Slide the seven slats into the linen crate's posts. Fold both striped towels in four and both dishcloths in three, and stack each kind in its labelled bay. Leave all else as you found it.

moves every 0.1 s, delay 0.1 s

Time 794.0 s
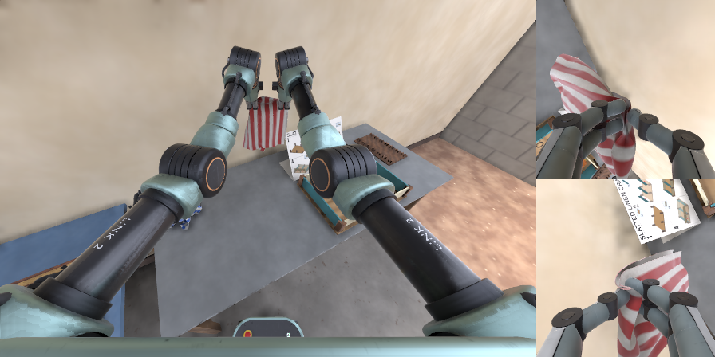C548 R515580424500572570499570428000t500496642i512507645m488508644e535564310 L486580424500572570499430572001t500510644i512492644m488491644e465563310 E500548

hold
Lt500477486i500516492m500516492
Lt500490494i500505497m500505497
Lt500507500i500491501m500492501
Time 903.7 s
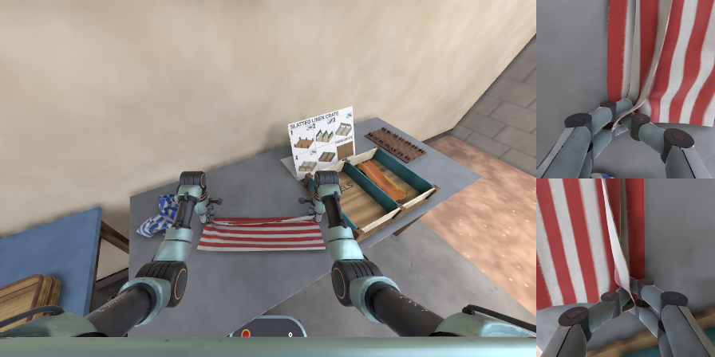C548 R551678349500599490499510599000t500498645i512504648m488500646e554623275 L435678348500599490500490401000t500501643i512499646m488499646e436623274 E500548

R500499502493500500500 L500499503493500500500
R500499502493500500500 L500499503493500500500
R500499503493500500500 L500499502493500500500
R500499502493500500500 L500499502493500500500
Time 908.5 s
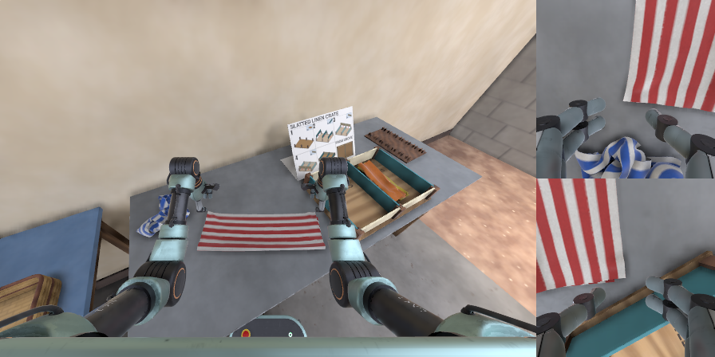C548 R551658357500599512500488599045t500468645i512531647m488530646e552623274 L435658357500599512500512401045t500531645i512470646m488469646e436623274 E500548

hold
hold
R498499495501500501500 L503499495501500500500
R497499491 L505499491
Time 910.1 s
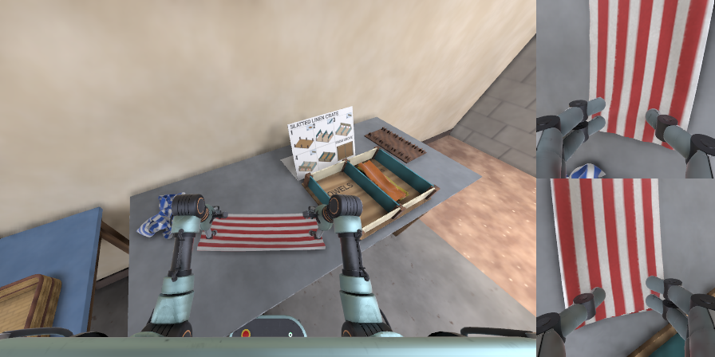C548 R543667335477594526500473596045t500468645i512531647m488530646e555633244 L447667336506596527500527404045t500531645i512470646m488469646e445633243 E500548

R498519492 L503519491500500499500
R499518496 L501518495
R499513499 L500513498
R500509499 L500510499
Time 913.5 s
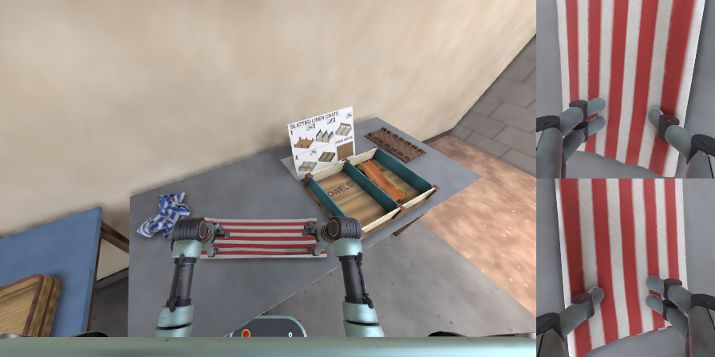C548 R542677325476593527500473596047t500466646i512531647m488530646e555634231 L449678323507596528500528404048t500534646i512470646m488469646e447634229 E500548

R500500494t500501499 L500499494t500498500
R500500494 L500500494
R500500494 L500500494
R500500494t500501500 L500500494
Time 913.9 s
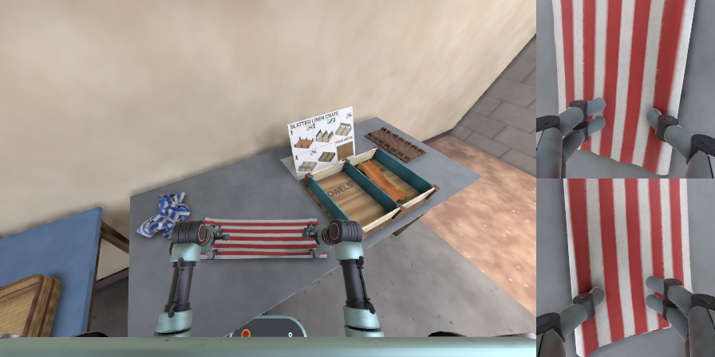C548 R542677322476593527500472596046t500468645i512531647m488530646e555634228 L449677321507596528500528404045t500532645i512470646m488469646e447633227 E500548

R500500494 L500500494
R500499496
hold
hold
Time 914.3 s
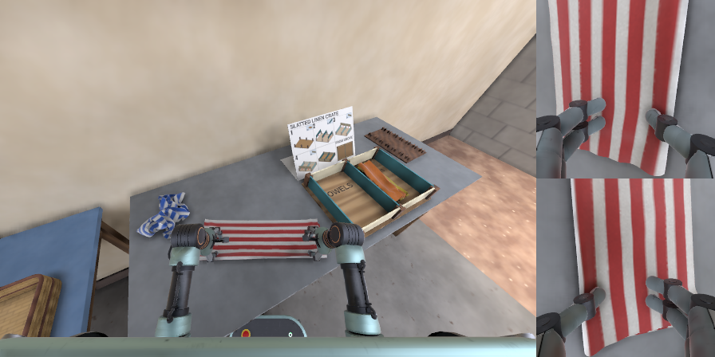C548 R542677320476593527500472596045t500469645i512531647m488530646e554633226 L449677319507596528500528404045t500531645i512470646m488469646e447633225 E500548

hold
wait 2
R501500500
hold
hold
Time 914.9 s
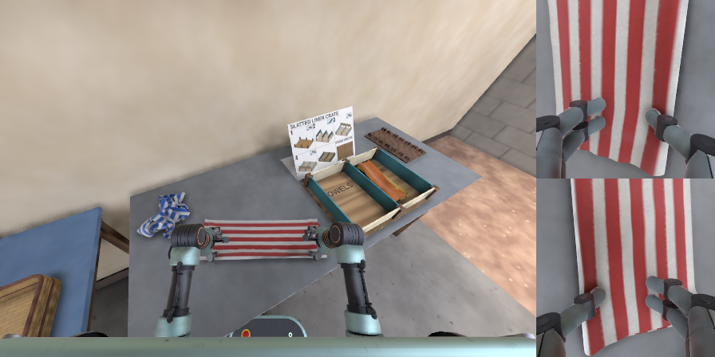C548 R542677320476593527500472596045t500469645i512531647m488530646e555633226 L449678319507596528500528404045t500531645i512470646m488469646e447633224 E500548

hold
R500494501t500491500i500508500m500509500 L500493501t500509500i500491500m500492500
R500486504 L499485503
R501477507i500507500 L499476507
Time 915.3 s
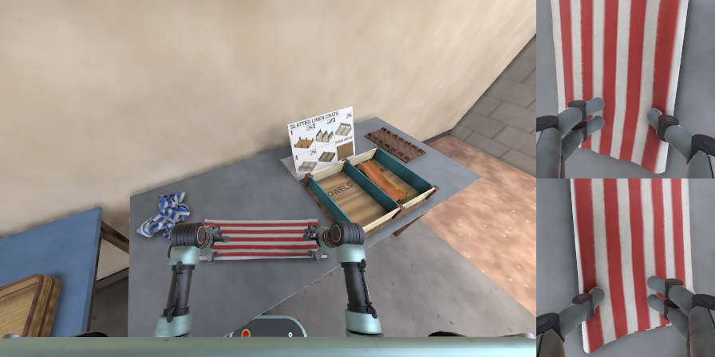C548 R542676321476593527500472596052t500465645i512534647m488534646e555634227 L449676320507596528500528404052t500535646i512466646m488466646e447633225 E500548

R502471510500499500500 L498471510500501501500
R505471513501494497500 L496471514500506503500
R508474516502489494500 L495474517500512504500
R510478517502486492500 L493478518500515505500
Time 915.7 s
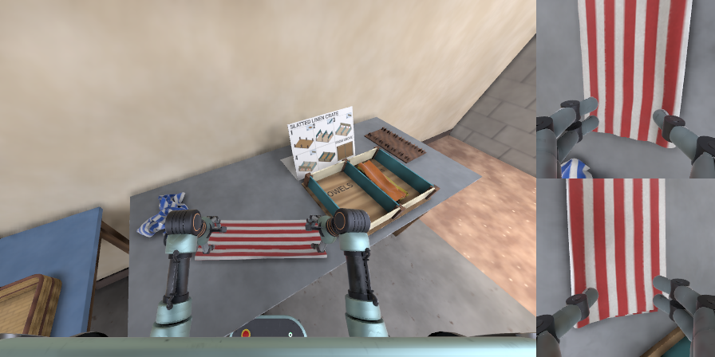C548 R544665326477594527494471596062t500460645i512538647m488539646e555634233 L448664324506596528494528404062t500540645i512461646m488462646e447634232 E500548

R513481518502485491500 L492481519500516506500
R515483519502485491500 L492483519500516506500
R516484519502484492500 L492484520500516506500
R516486518502484492500 L491486520500516506500
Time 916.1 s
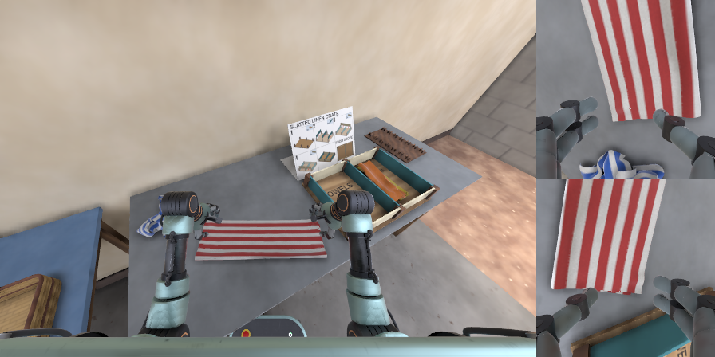C548 R549657334483595525470471591062t500460645i512539647m488539646e558633245 L444657332504596526470526408062t500540645i512461646m488462646e443633244 E500548

R516487519502485491500 L491486520501517506500
R514488518502485491500 L492488519501517506500
R513488517503484491500 L492488519501517507500
R510489516502485492500 L493489517500516506500
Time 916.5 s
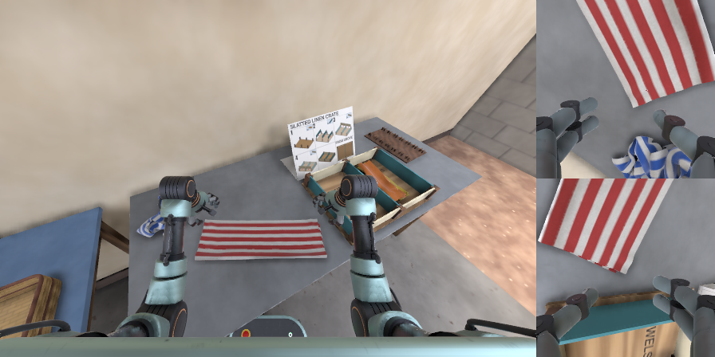C548 R556652342489596525446474580062t500460645i512539647m488539646e563631255 L441651341502597526446523419062t500540645i512461646m488462646e439631254 E500548

R507489516502485492500 L494489516500516506500
R503489515502484492500 L495489516500516505500
R500489514501483493500 L497489515500517505500
R498489514500483495500 L499489515499517504500
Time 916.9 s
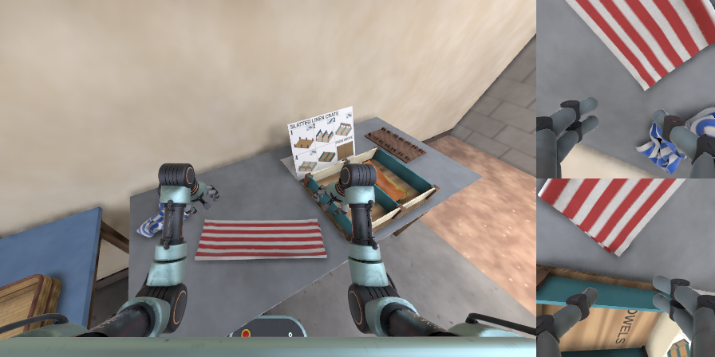C548 R559647349495597525426479564062t500460645i512539647m488539646e563629263 L438647349500597525426517435062t500540645i512461646m488462646e438629263 E500548

R497490514499483495500 L501490516499517504500
R497490516499483495500 L502490517499517504500
R496490516499483495500 L503490517498517504500
R496490516499483496500 L505490517498517504500
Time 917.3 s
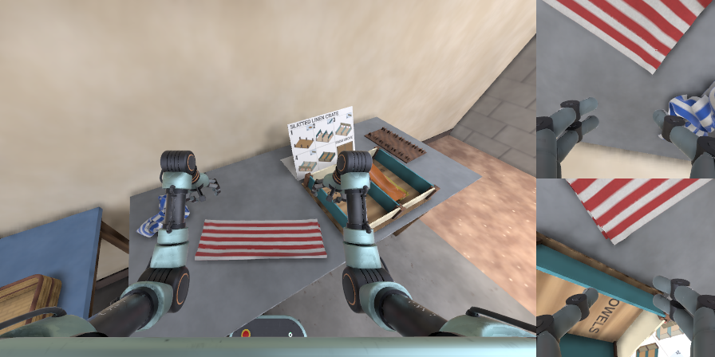C548 R557643355496597523411486543062t500460645i512539647m488539646e560625271 L439643356501597523411511455062t500540645i512461646m488462646e438625271 E500548

R496491516499483496500 L507491518499518504500
R496492516499483495500 L508492517499517504500
R495491516499483495500 L508491516499517504500
R494491516499483495500 L509491515499518504500
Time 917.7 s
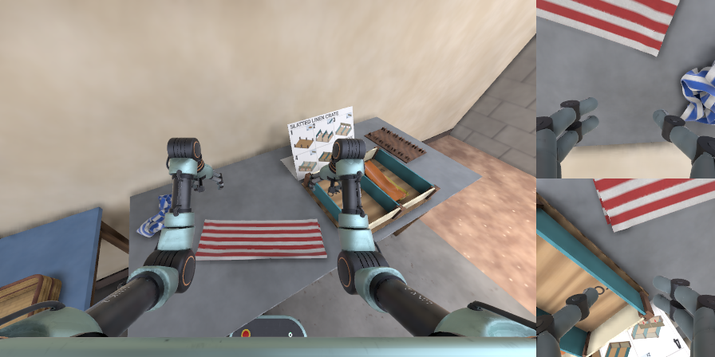C548 R555640363497598520402493520062t500460645i512539647m488539646e558620280 L441639363501598520402505479062t500540645i512461646m488462646e441620280 E500548

R494492514500484496500 L509492513499517503500
R497494508500490497500 L506494508499510502500
R499497502
hold
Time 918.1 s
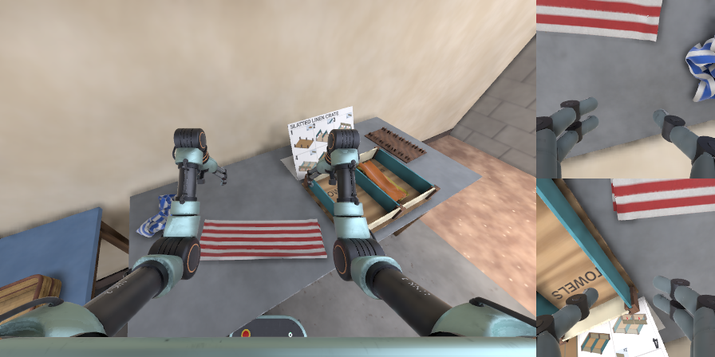C548 R554637367499598518400498501062t500460645i512539647m488539646e555615285 L444637368500598518400501498062t500540645i512461646m488462646e444615286 E500548

L500499498501500500500
L500500499
hold
R500499500500499500500 L501499500500501500500
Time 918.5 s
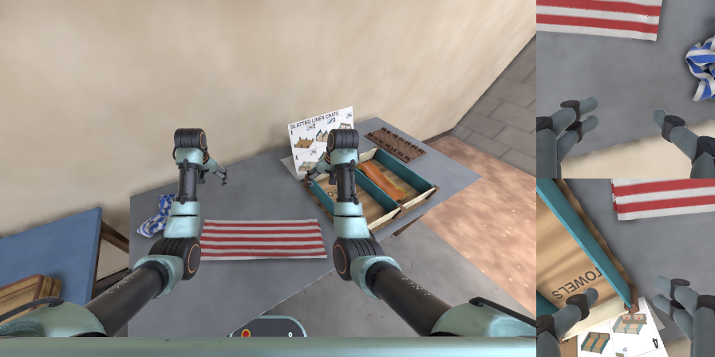C548 R554637368499598518400498502062t500460645i512539647m488539646e555615286 L445637368500598519400501498062t500540645i512461646m488462646e444615286 E500548

R498497505500493498500 L504496503499507502500
R495494510499486496500 L509493507499514503500
R493492512499483496500 L511492509499517503500
R493491512499482497500 L512492509498518503500
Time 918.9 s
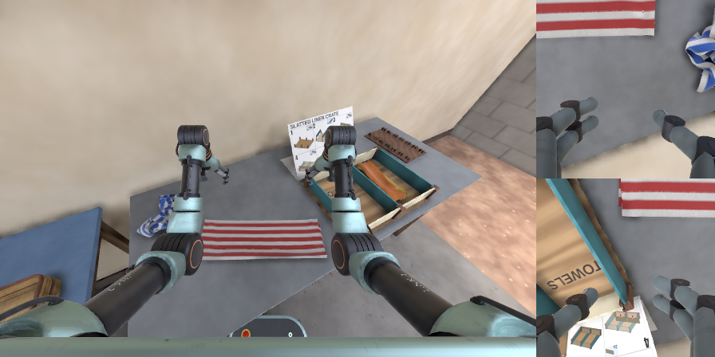C548 R552636371500599517401502488062t500460645i512539647m488539646e554613288 L447635370500598518401498512062t500540645i512461646m488462646e445613288 E500548

R493491511499482498500 L512492508498518503500
R491492509498482498500 L512492507498517502500
R490493508498483498500 L512492507498517502500
R489492508498482498500 L513492508498518502500
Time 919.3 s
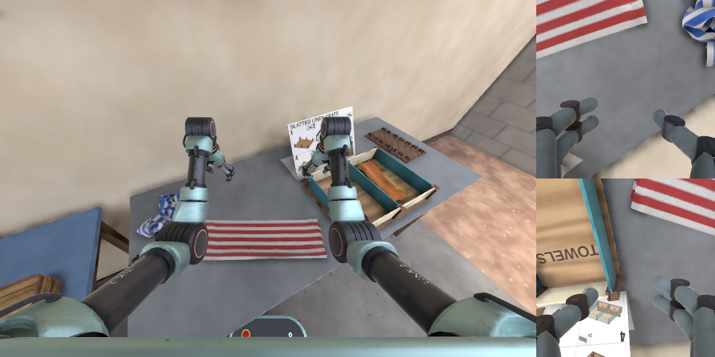C548 R549633375499599514407504463062t500460645i512539647m488539646e552608293 L452632374501599514407495537062t500540645i512461646m488462646e449608293 E500548

R488492508498482498500 L513492508498518502500
R488492507498482498500 L514492507499518502500
R487492506499482498500 L514492507499518502500
R487493505499483498500 L514493507498517502500
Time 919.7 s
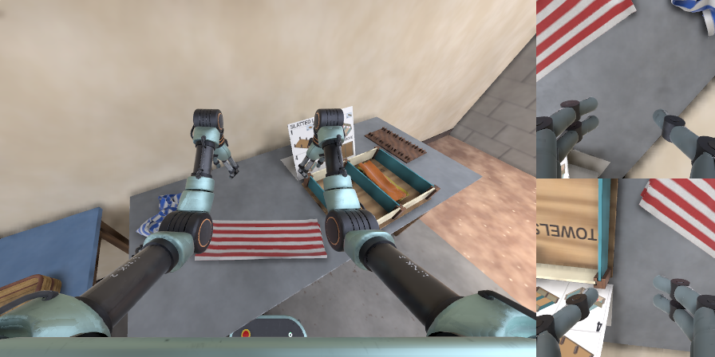C548 R544630379499599511420506440062t500460645i512539647m488539646e550602298 L458629377501599512420494560062t500540645i512461646m488462646e452602297 E500548

R487493505498483498500 L514493507498517502500
R486493506498482497500 L514493507498518502500
R486493505498482498500 L514493507498518502500
R486493505498483498500 L515493506499518502500
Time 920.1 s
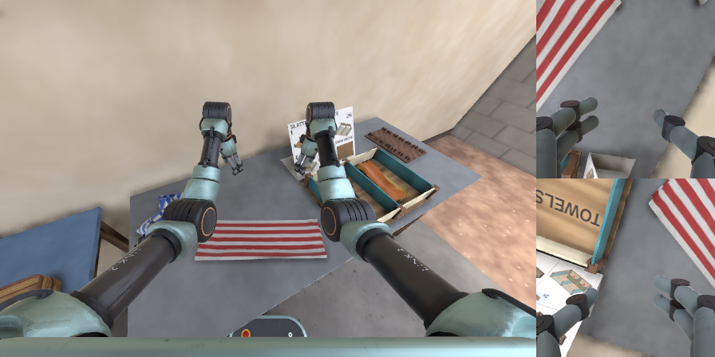C548 R538627381500600508439506421062t500460645i512539647m488539646e547596301 L463627381500600508439494579062t500540645i512461646m488462646e455596301 E500548

R486493504499483499500 L516494505499518501500
R485494503499482499500 L516494504498518501500
R483494502498482499500 L517493503498518501500
R482493502498482499500 L518493502498518501500
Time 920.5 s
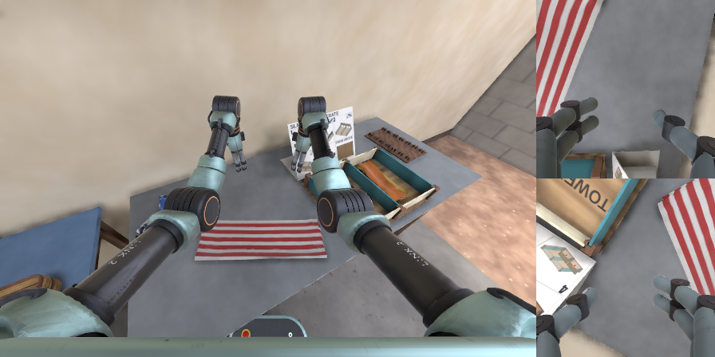C548 R532625383500600505461505408062t500460645i512539647m488539646e544590304 L470624383500600505461495592062t500540645i512461646m488462646e458589304 E500548

R481494501498482500500 L519494500498517500500
R480495500498482500500 L518494500498517500500
R483495500498485500500 L517495499498515500500
R485495499498487500500 L515495499499513500500
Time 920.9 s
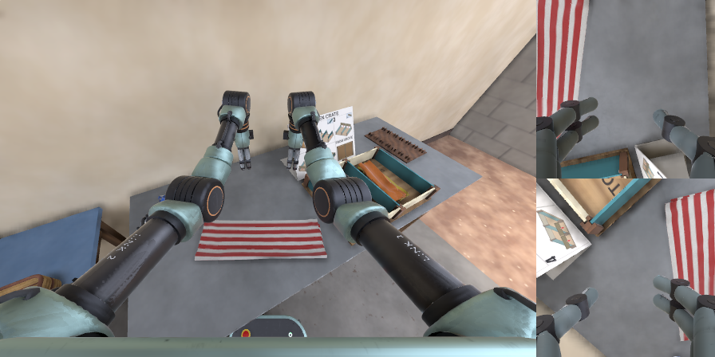C548 R524623384500600502486502401062t500460645i512539647m488539646e540583307 L478622384500600502486498599062t500540645i512461646m488462646e461582307 E500548

R489496499499490500500 L511497499499510500500
R492497499500493500500 L507498498499507500500
L504498498
hold
